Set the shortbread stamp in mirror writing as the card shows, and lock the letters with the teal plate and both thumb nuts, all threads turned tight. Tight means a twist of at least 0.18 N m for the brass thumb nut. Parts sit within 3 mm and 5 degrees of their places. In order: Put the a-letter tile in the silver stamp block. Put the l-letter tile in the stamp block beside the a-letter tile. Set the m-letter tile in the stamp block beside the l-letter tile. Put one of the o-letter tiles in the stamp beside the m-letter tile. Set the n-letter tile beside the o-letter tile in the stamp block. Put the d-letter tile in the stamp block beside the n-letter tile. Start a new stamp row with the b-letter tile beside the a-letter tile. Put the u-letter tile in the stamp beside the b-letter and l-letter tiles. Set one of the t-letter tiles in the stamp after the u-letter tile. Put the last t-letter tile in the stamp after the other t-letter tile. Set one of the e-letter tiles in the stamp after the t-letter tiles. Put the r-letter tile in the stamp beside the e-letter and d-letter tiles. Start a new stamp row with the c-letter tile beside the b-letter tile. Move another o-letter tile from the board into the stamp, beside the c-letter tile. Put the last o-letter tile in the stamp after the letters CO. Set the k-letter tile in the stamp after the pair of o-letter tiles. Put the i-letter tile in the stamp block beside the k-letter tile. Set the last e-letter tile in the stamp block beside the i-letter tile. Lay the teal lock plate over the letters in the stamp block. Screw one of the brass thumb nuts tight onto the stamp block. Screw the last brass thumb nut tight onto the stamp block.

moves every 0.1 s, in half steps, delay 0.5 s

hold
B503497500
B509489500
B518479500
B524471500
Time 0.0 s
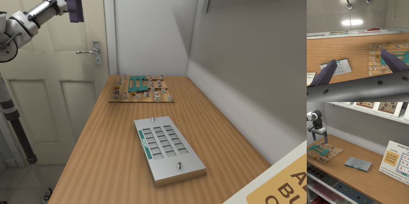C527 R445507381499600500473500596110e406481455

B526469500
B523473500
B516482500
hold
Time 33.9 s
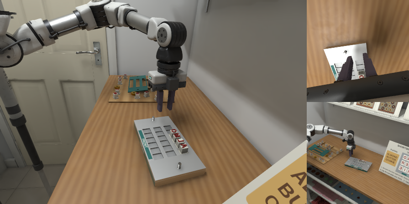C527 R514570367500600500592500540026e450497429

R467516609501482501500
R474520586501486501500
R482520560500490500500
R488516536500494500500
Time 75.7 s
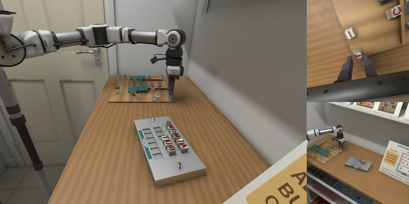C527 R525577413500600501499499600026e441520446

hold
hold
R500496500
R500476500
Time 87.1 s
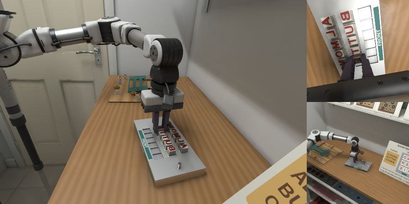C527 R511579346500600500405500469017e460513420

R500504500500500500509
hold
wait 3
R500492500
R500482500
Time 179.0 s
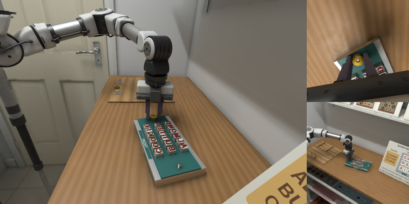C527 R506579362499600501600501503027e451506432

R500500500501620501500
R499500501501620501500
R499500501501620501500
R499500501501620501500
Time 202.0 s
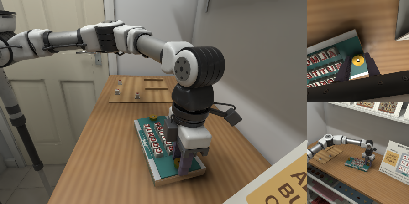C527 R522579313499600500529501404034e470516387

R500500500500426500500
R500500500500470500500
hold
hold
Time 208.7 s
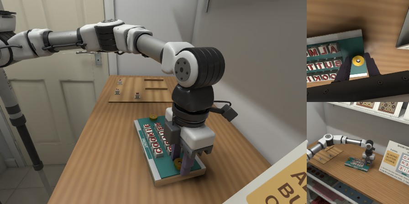C527 R522579314499600500547501412034e470515387

hold
R500500500
R500500500500500500500
hold
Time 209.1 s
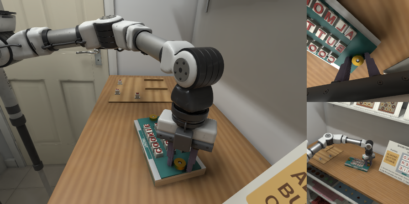C527 R522579313500600500597500477034e469512386

R501500501500500500492
hold
hold
R500500500500532500500
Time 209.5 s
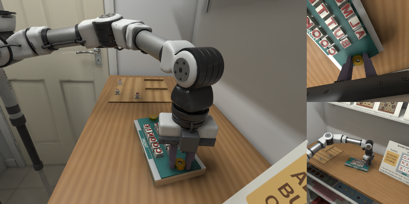C527 R522579313500600501600500499025e469511386

R500500500500568500500
R500500500500598500500
R501500501500612500500
R501500501500618500500
R501500501500620500500
R500500500501620501500
R500500500501622501500
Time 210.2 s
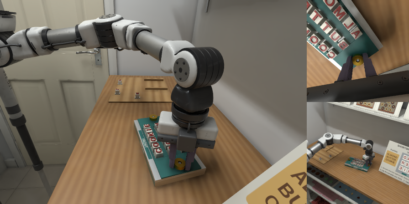C527 R522579313500600501597500478025e469512386

R500500500501622501500
R500500503500620500500
R500500503500620500500
R500500503500620500500
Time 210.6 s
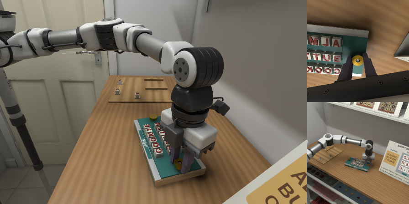C527 R522579313500600500552500414025e470514387

R500500503500620500500
R500500503500620500500
R500500503501622499500
R500500503501622499500
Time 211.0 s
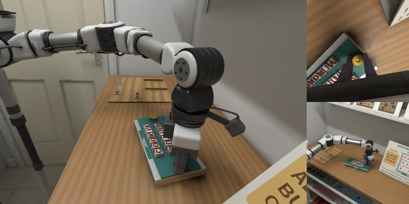C527 R522579313500600500470500405025e470516387

R500500503501620499500
R500500503503620500500
R500500503503620500500
R500500503500620500500
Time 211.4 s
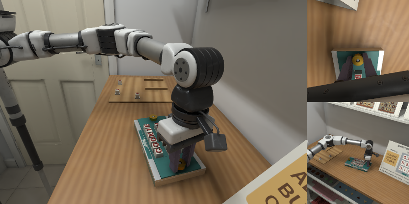C527 R522579313500600500409500459025e470518387

R500500503500620500500
R502500504500622500500
R500500503501622499500
R501500501501620499500
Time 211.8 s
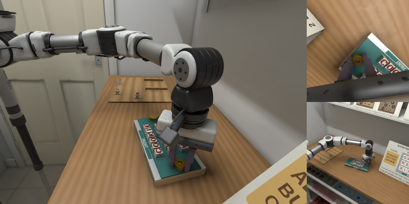C527 R522579313500600500409500541025e470519387

R501500501503620500500
R503500503503616500500
R503500503501588499500
R501500501500556500510
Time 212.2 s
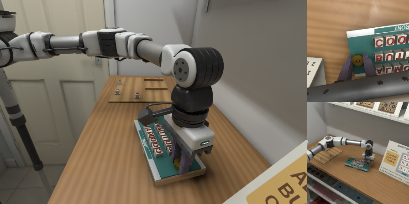C527 R522579313499600500470500595025e470520388

R501500501500526500509
R501500501501510499500
hold
R500500500500492500500
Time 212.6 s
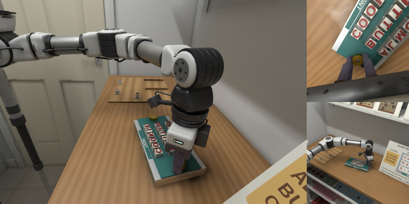C527 R522579313499600500551500586025e470521387

R499500499500452500500
R500500500500406500500
R499500499500380500500
R500500500500376500500
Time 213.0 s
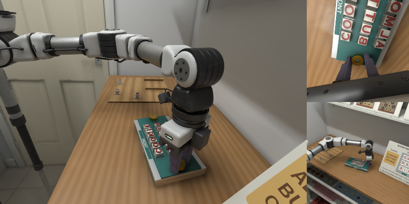C527 R522579314500600500571500570035e470522388

R500500500499376499500
R500500500499376499500e500502503
R500500500500374500500
R500500500500374500500
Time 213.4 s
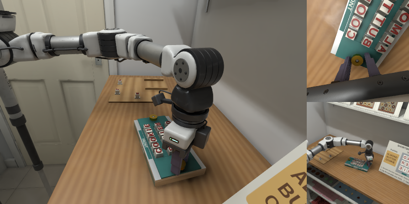C527 R522580314500600501546499589034e470521387

R500500500500376500500
R500500500499376499500
R500500500499376499500
R500500500500374500500
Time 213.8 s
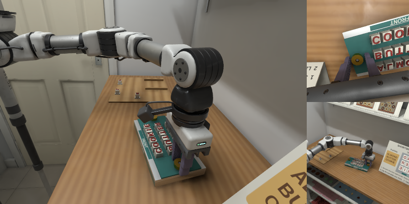C527 R522579314500600500462500592034e470520388

R500500500500374500500
R500500500500376500500
R500500500499376499500
R500500500499376499500
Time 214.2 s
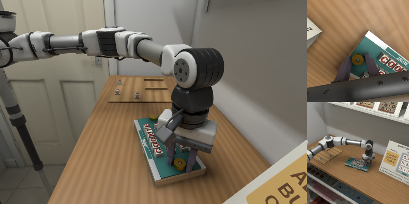C527 R522580314500600501405500530034e470520387

R500500500500376500500
R500500500500384500484
R500500500500424500500
R500500500500468500500
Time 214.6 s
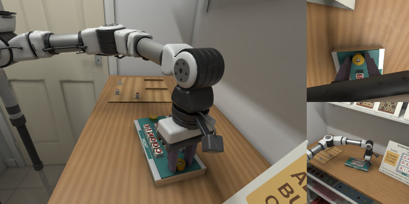C527 R522580314500600501416500446034e470518387

hold
hold
hold
hold
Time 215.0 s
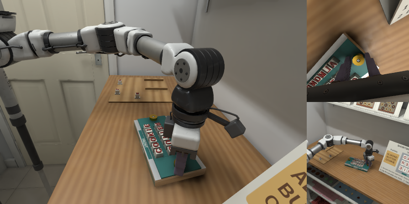C527 R522580314499600501485501401034e470516387

R499500501500500500492
hold
hold
R499500501500530500500
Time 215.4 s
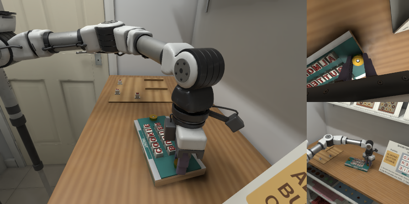C527 R522580313499600500500500400025e470516387

R499500501500564500500
R499500501500592500500
R500500503500604500500
R500500503500610500500
R500500503500612500500
R500500503500614500500
R500500503500614500500
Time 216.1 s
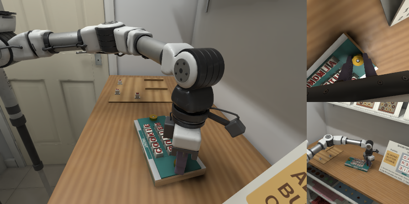C527 R522580313500600500472500404025e470516387

R500500503500614500500
R500500503500612500500
R500500503500612500500
R500500503501612499500
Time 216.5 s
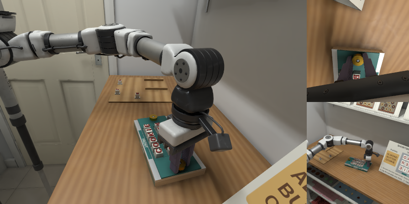C527 R522580313500600500414500450025e470518387

R502500504501608499500
R502500504500602500500
R502500504500598500500
R501500501500594500500
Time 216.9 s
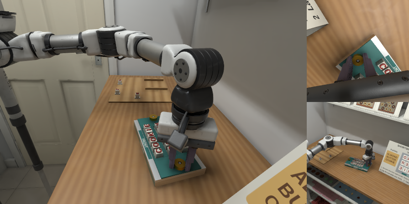C527 R522580313499600500403499525025e470519387

R499500501503586500500
R499500501503574500500
R499500501503546500500
R499500501500520500500
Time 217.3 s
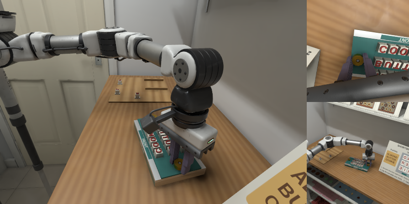C527 R522580313500600500443500582026e470520387

hold
hold
R500500503501514501500
R500500503501528501500
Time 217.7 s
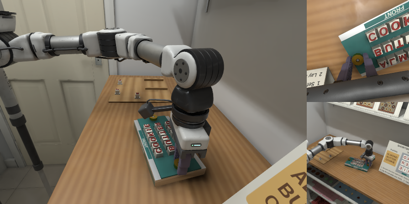C527 R522580313500600500495500600026e470521387

R500500503500524500500
hold
hold
R499500501501524501500
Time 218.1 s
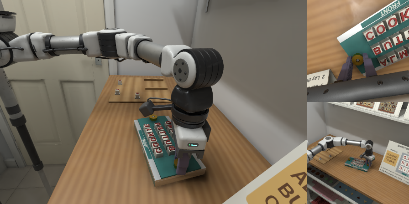C527 R522580313500600500500500600026e470521388

R499500501501546501500
R497500503501554501500
R500500503501546499500
R500500503501530499500
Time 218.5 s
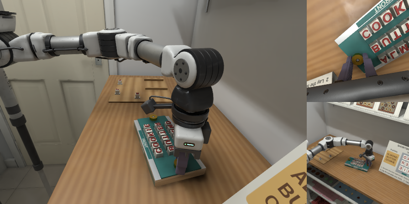C527 R522580313500600500512500599025e470521388

hold
hold
hold
R501500501500502500510
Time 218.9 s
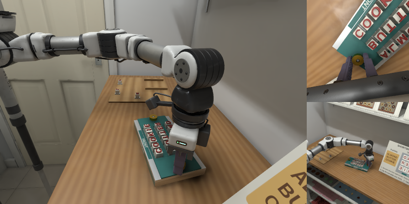C527 R522580313499600500538500593027e470521387

R501500501500502500507
hold
R500500500500500500500
R500484500
R500458500
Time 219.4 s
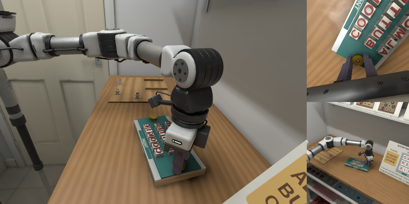C527 R522580313500600500546500589027e470521387

R499422501500500500540
R497392506500500500540
R494386519500500500540
R490406543500500500540
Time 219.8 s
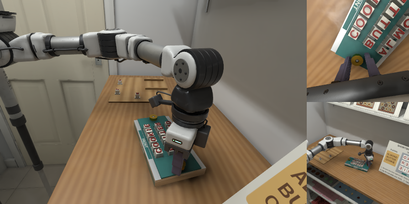C527 R522580314500600500546500589034e470521388

R486440556500500500540
R488472554500500500540
R491494538500500500540
R496502519
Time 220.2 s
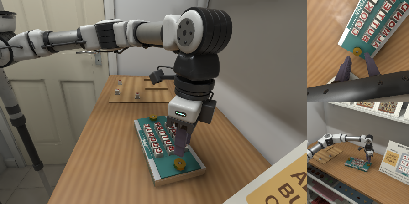C527 R522563314500600500546500589034e470515387

hold
hold
hold
hold
